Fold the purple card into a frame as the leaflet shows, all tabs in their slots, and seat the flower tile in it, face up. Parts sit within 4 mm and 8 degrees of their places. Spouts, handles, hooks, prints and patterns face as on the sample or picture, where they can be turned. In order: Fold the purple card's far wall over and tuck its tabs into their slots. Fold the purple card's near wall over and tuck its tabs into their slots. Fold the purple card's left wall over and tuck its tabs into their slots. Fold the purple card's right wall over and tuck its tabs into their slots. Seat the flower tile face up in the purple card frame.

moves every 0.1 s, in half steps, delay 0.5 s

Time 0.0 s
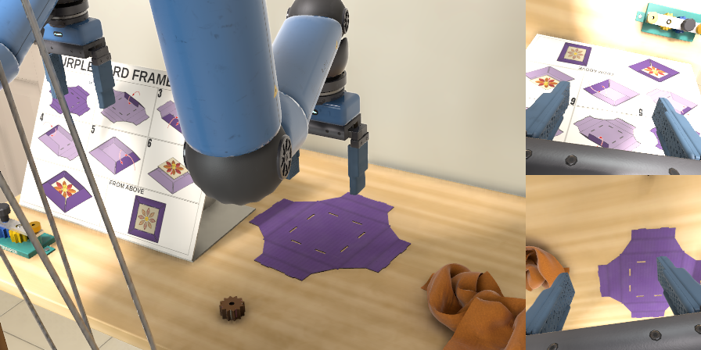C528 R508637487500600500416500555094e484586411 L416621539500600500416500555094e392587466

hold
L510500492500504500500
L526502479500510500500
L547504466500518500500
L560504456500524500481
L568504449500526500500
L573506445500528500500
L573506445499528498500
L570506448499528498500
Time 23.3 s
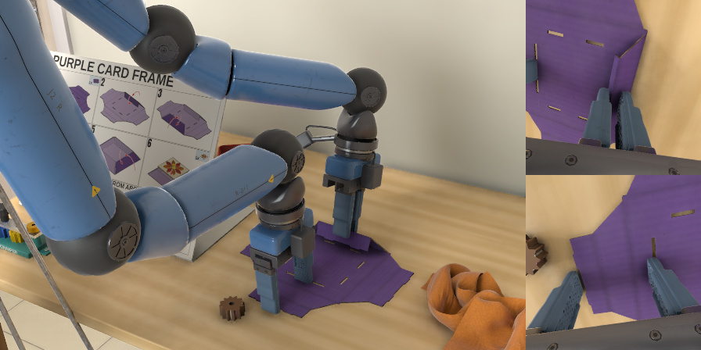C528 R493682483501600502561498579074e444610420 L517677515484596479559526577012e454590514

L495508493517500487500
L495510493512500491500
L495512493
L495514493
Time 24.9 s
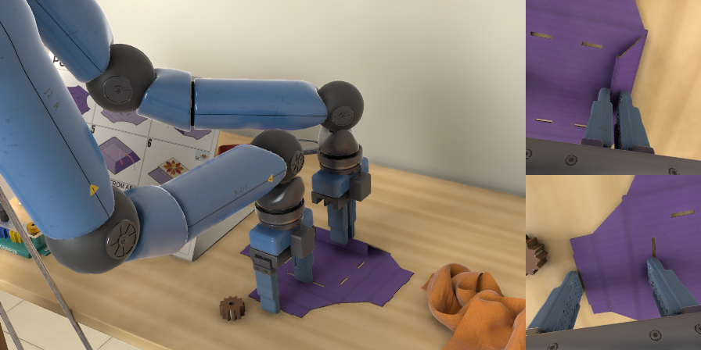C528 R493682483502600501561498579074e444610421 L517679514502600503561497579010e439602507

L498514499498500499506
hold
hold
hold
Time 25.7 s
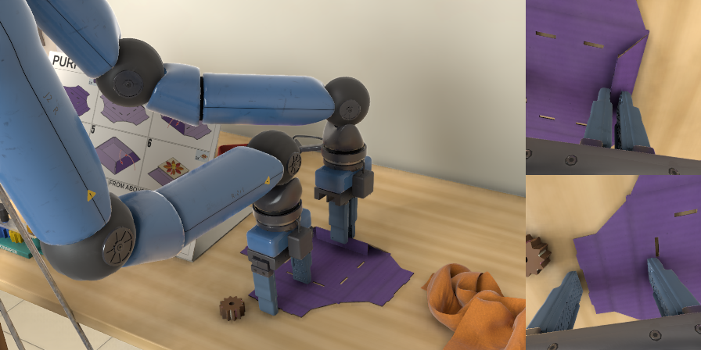C528 R492682482502600502561497579075e443610419 L517679514496600495561507579010e442600509

R503502502
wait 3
R504504505
R508504509
R512504511
R512502511503502499500
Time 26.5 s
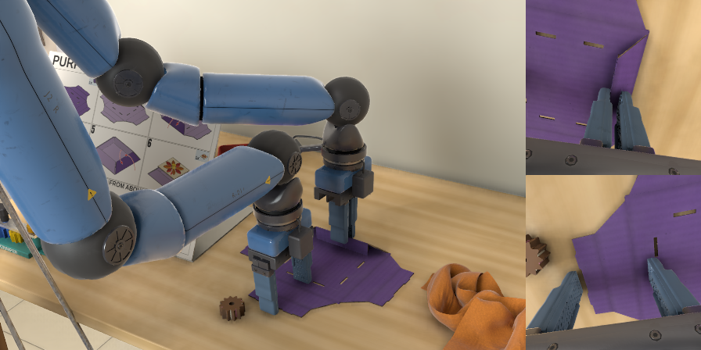C528 R493682483502600503561497579075e443610419 L517679514496600495561507579010e442600509

R510496510
R508490507
R502492501501500498500
R495498493
R493508492
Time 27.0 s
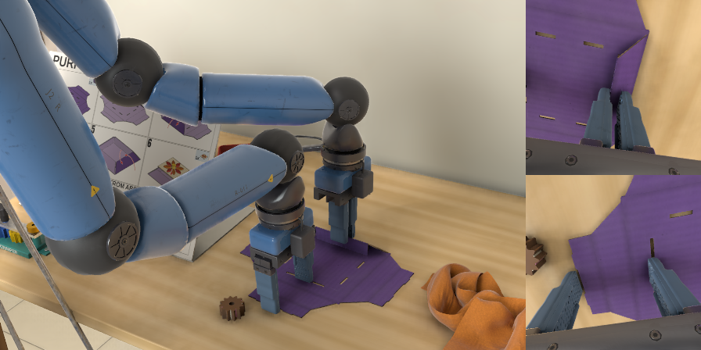C528 R493682483502600502561497579076e444610421 L517679514497600495561506579010e442600509

R499514497 L498514499
R507510508
R514502515
R514498515
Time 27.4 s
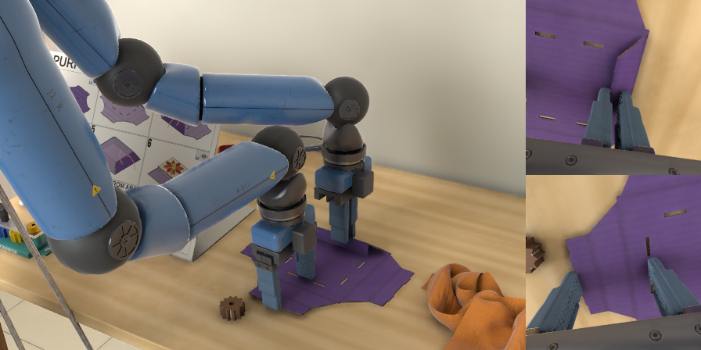C528 R494681484502600502562497579075e444610420 L517679514497600495561506579010e442600509

R508492509
R508486509
R510484510
R511484513
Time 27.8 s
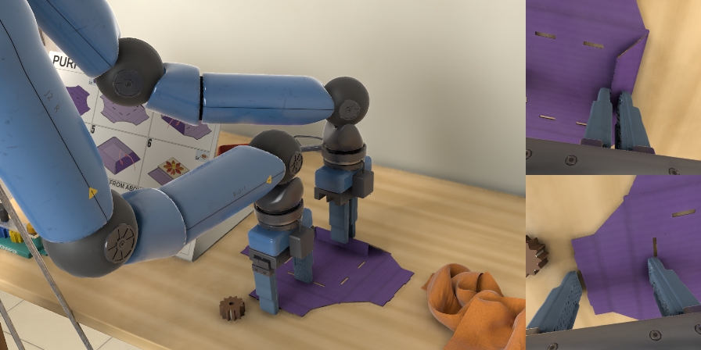C528 R493682483502600502561497579076e444610420 L517679514497600495561506579010e442599509

R512486516
R515488518
R518488522
R520492525
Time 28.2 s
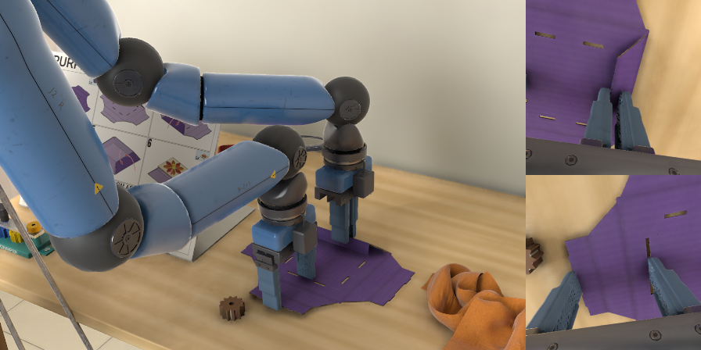C528 R494681484502600502561498579076e445609421 L517679514497600495561506579010e442599509

R522500526
R516510521
R515512518
R513516514
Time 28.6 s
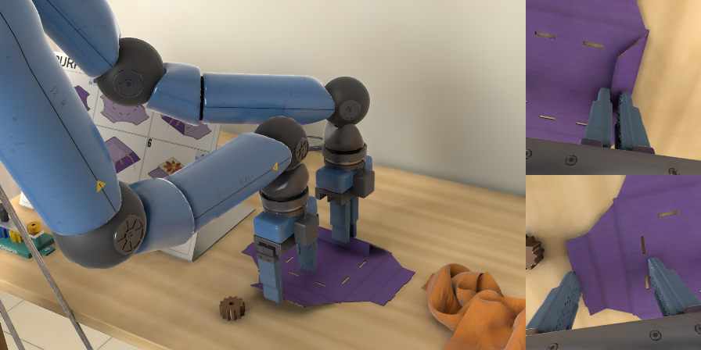C528 R495678485501600501561499579077e446609422 L517679514497600495561506579010e443599509

R506516506503500499461
R486504480
R468496459
R470496460501500498500
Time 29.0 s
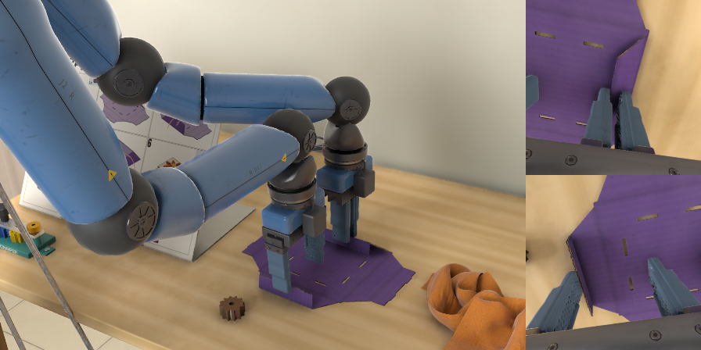C528 R498678489502600502561498579076e449607426 L517679514497600495561506579010e443599509

R479504472501500498500
R492512486504500498500
R498514496504500498500
R500510500
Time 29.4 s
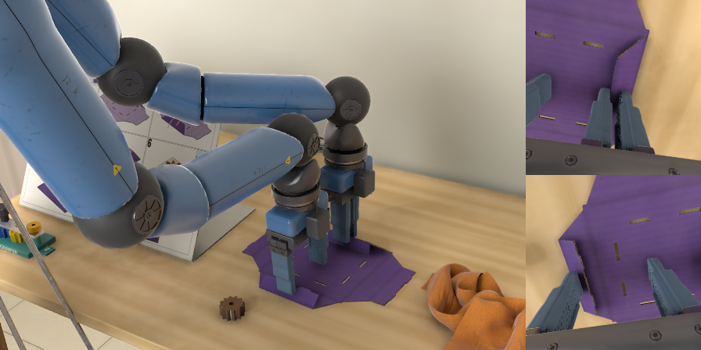C528 R498680490502600503561497579074e449607426 L517679514497600495561506579010e443599509

hold
hold
hold
R505504503
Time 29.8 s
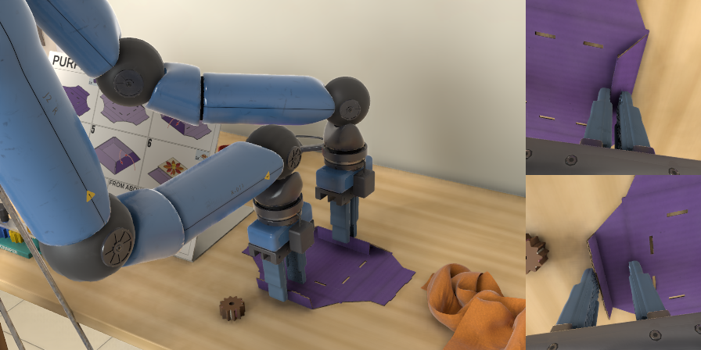C528 R493680483504600505561494579036e442610418 L517679514497600495561506579010e443599509

R509506508
R510504510
R512502511
R509498508
R506490506
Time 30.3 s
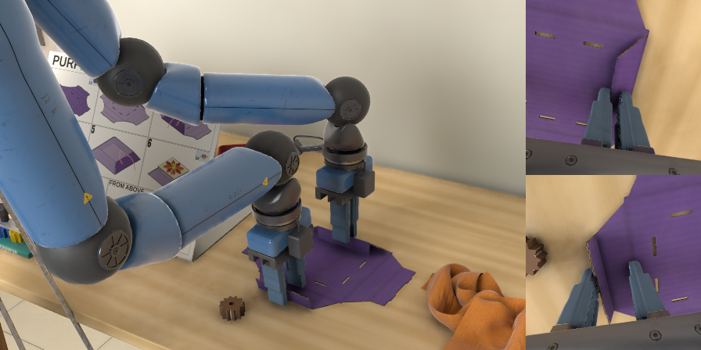C528 R493681483505600506561493579036e442611418 L517679514497600495561506579010e443599509

R508482507
R508480509
R511478513504500498500
R515474518505500496496
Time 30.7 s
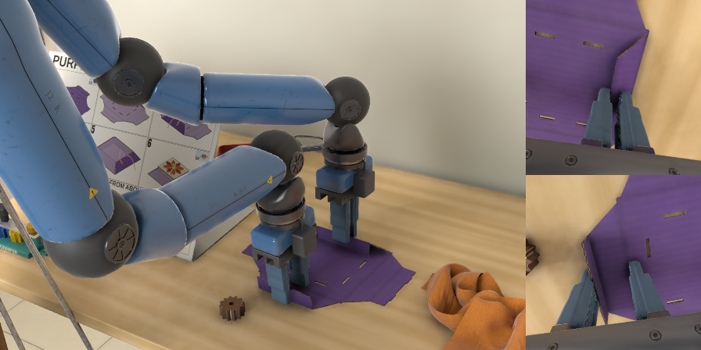C528 R495682485504600505561493579037e444610420 L517679514497600495561506579010e443599509

R521476524509500492500
R524482527516502488500
R524490530517502487500
R524502527517500487496
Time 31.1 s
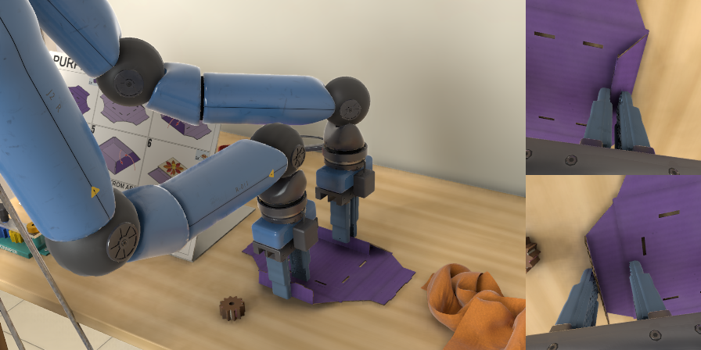C528 R495679485504600505561494579038e444610420 L517679514497600495561506579010e443599509

R519514523517500487500
R514522515516500488496
R506522506507500495500
R501516498498500499496
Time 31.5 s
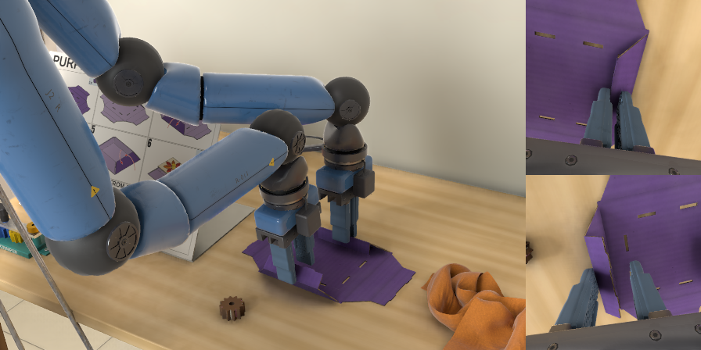C528 R497674488508599510561487578035e444610420 L517679514497600495561505579010e443599509

hold
R502502501500500500496
R497504494
R493504489
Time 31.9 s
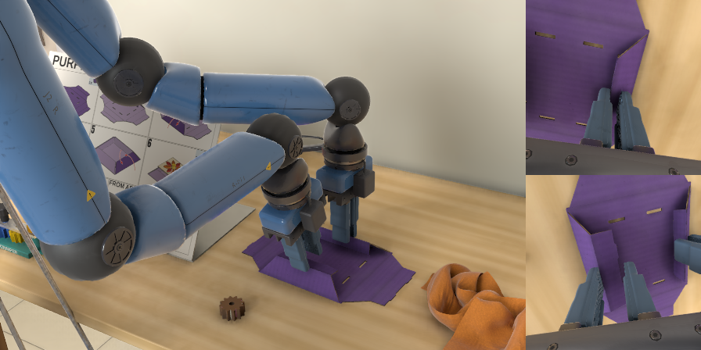C528 R502674494517596522559472576026e443610418 L517679514497600495561506579010e443599509

R492508486
R493510489
R497508494
hold
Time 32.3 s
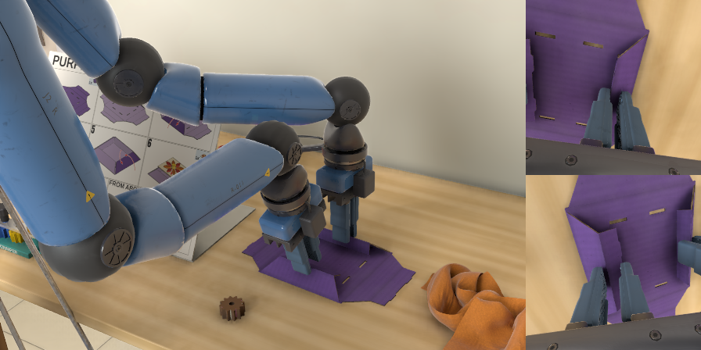C528 R501676493517596522559472576019e443610418 L517679514497600495561506579010e442599509

hold
R500504500499500502496
hold
hold
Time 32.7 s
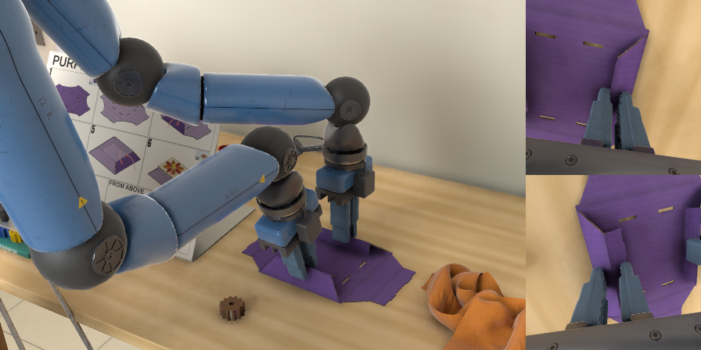C528 R500677491517596522559472576019e441611416 L517679514497600495561506579010e443599509

hold
R502500501500500500496
hold
R503500502501500498497
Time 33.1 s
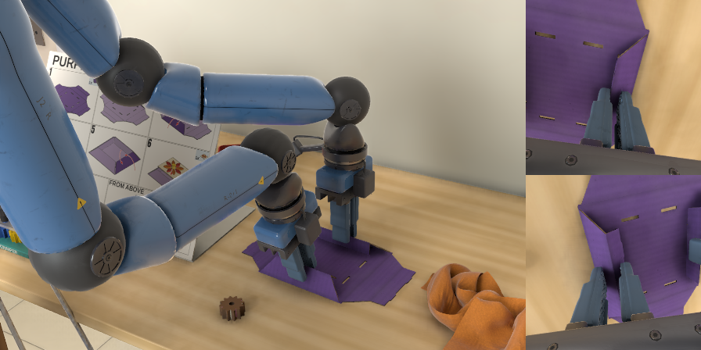C528 R499677491517596522559472576019e441611416 L517679514497600495561506579010e443599509

hold
R504500505496502502497
R506502506488502509500
R508504507483500513500
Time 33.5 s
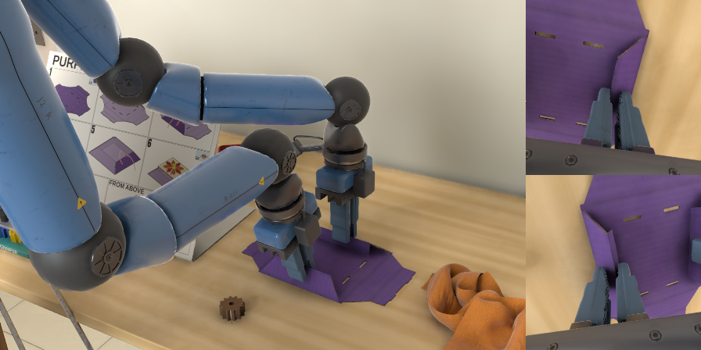C528 R499678490517596521559473576013e441611416 L517679514497600495561506579010e442599509

R508504507482500515500
R508506507486500513500
R508508507493500505500
R508510507
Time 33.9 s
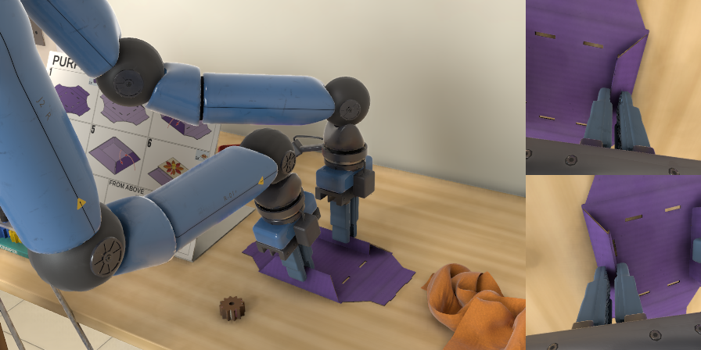C528 R499678490516597520560474576011e441611416 L517679514497600495561506579010e443599509

R507512508
R508514509
R508518507504500498506
R508520507501502498500
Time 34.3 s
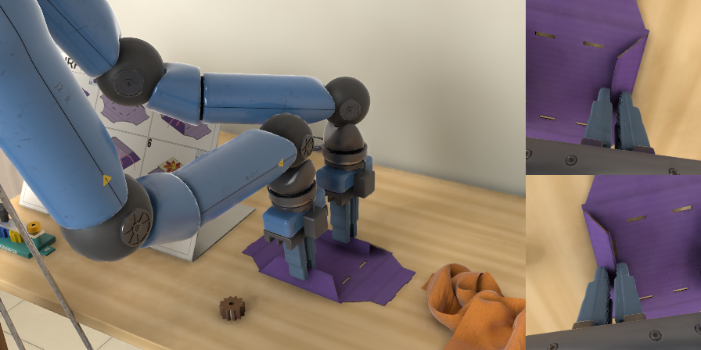C528 R499678491505600507561491579010e448608425 L517679514497600495561506579010e443599509

R506524506495502504500
R506528506490500510500
R504530505487500511500
R505524503491502508500 L495512497
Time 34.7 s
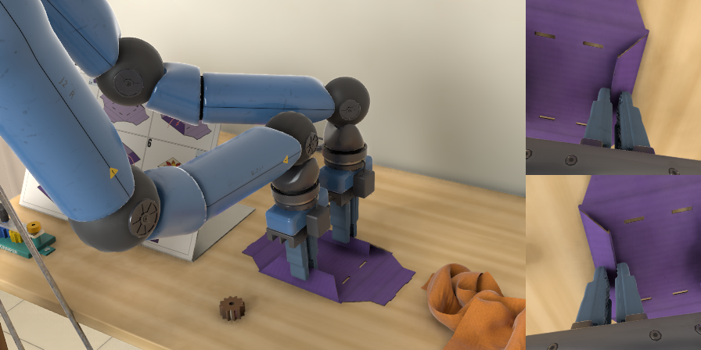C528 R500679491504600505561493579012e449607427 L517679514497600495561505579010e443599509

R502510501 L499506497498500503500
R502502501 L501504498499500502500
R502500501
L500504500
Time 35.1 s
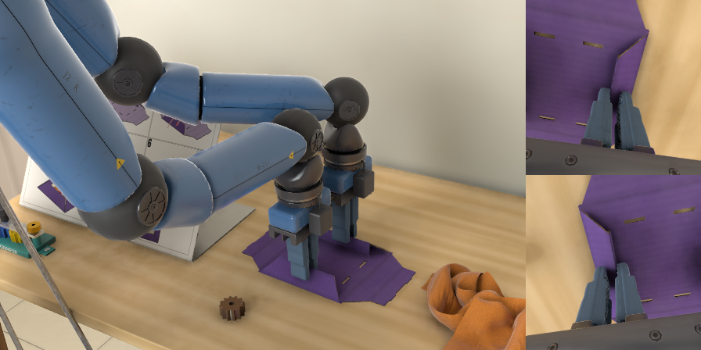C528 R500679492500600500561500579012e452605431 L517679514498600496561505579010e443599509

hold
R502500501500500500500
hold
hold
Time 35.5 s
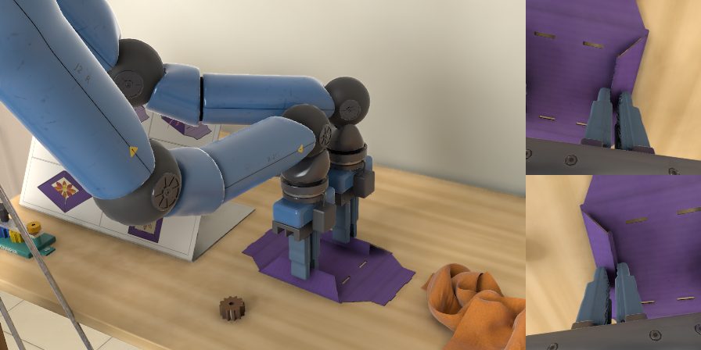C528 R500679492496600495561507579012e454604433 L517679514497600495561505579010e442600508

R500502500501500498514 L500504500500498500515
hold
L500504500497500501500
hold
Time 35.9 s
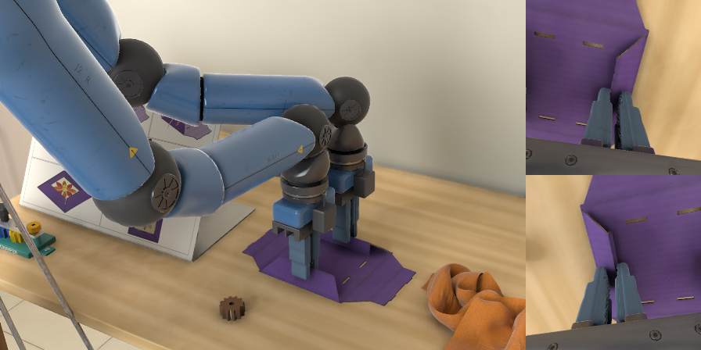C528 R500679492496600495561506579012e454604433 L517679514497600495561505579010e442600508

hold
L500500500
R500494500 L500492500
R500484500 L498484499
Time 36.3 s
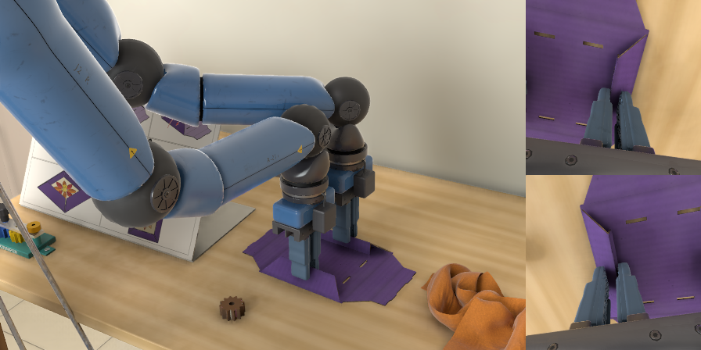C528 R500679492497600496561506579021e454604433 L518679514498600496561505579010e442600508

R499472497 L500474500
R496464495 L502466504
R496470491500496500500 L504470509500496500500
R500486488500488500500 L500486512502488501500
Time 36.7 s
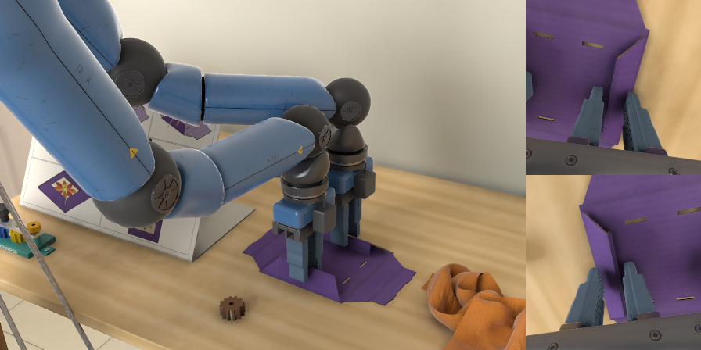C528 R500679492497600495561506579026e454604433 L518679514497600495561506579025e442600509

R506498485500478500500 L497496514502478501500
R508502482503470499500 L491500520500468500500
R510502478504466498540 L487500523501464498540
R515500478504464498540 L485500522501464498540
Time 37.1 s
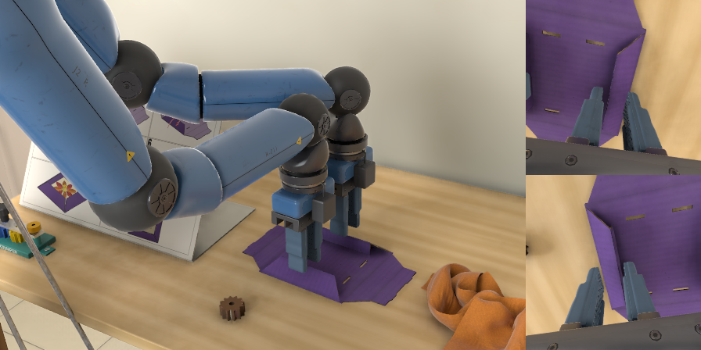C528 R500674491497600496561506579026e453605431 L518674514497600494561506579025e441600509

R517500478504462498540 L483500522502464501540
R521500480503462499540 L481500521502464501540
R523500483503464499540 L478500518500464500540
R525498484503464499537 L475500516500462500537
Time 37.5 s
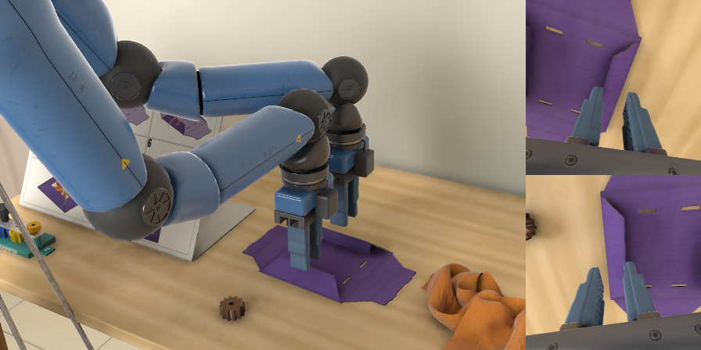C528 R501672488498600496549505587026e452606429 L517672518498600495548506588025e440601510

R526500487503462499500 L473500515502462501500
R529500489504462500500 L471500511502464501500
R530500492504464500500 L471500506500464500500
R531498494502464501500 L470500504500464500500
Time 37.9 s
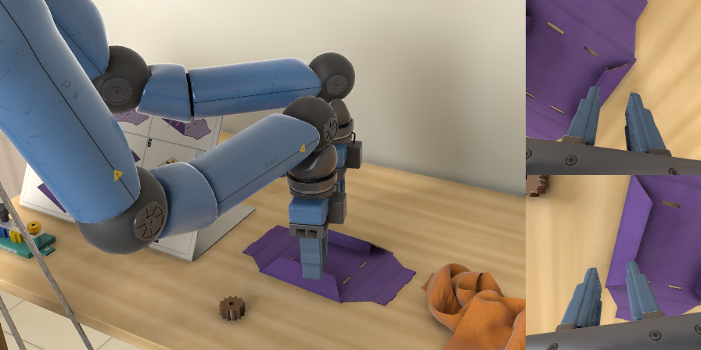C528 R505672483500600499522501598038e451607425 L513672523500600496522504598038e436603511

R531498499500464500500 L467500502500464500500
R530500503500464500500 L466500499500464500500
R530502508503462499500 L468502496500464500500
R531502511503462499500 L470504492502464501500
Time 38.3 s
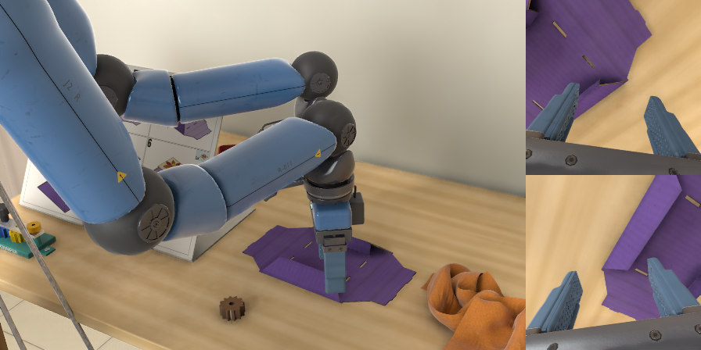C528 R511672480500600501493499600075e453607424 L508672526500600496493504600075e429606511

R528506511500464500500 L471508486502464501500
R529508514500464500500 L470510483500464500500
R527510518500464500500 L473512482500464500500
R525512521500464500500 L475514479500462500500
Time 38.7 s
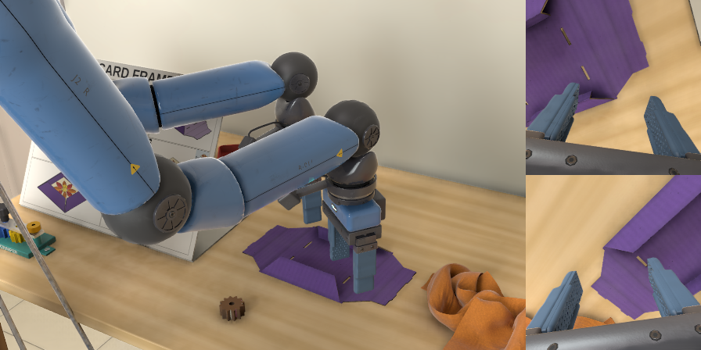C528 R517672480499600502466498594075e458605426 L501672526502600496465504594075e422609510

R520512521500468500500 L480514479500466500500
R513510517500474500500 L484510484498476499500
R507506511500484500500 L490506490498486499500
L494504494500494500500
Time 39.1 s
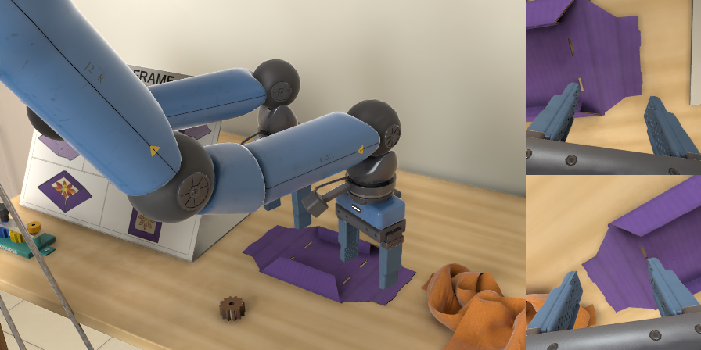C528 R524673482498600503441497581075e465601431 L494673524502600498441503580075e415611508

hold
hold
hold
hold
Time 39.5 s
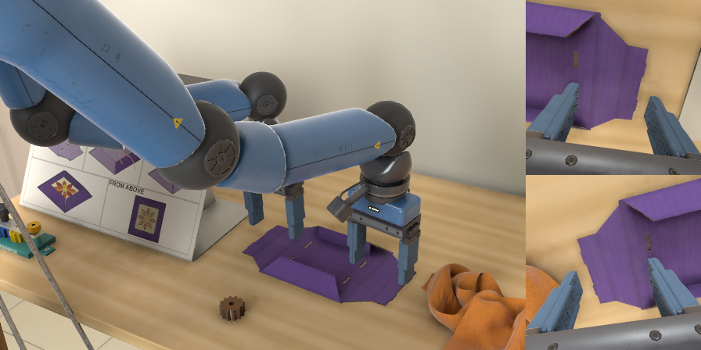C528 R529676487497600502423496564075e472595436 L490676520503600498423504564075e409612506

hold
R498498499 L500498500
hold
hold
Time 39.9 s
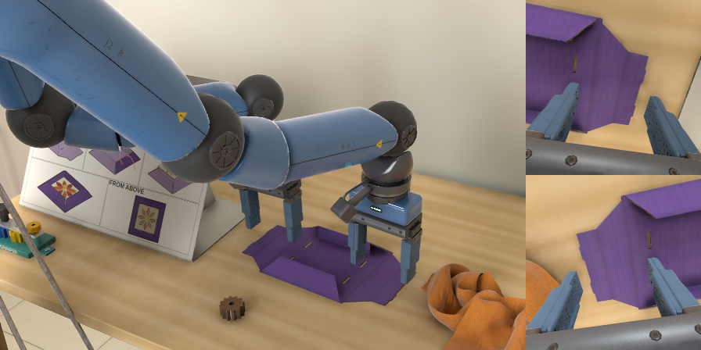C528 R529676487497600502422496562075e472594437 L489677519503600498421504561075e408612506

hold
R502510501500498500500 L499510497500498500500
R504520500 L499520497
R503522499 L499522497
R500520500 L501518498
R497514501 L501516498
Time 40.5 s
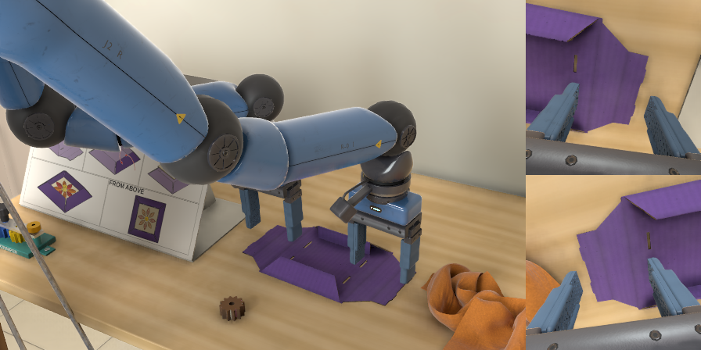C528 R529676487497600502422496562075e472594437 L489676519503600498421504562075e408612506

R496510502 L504510498
R495506504 L504506498
R493504505 L505502496
R493508505499498497500 L507502495
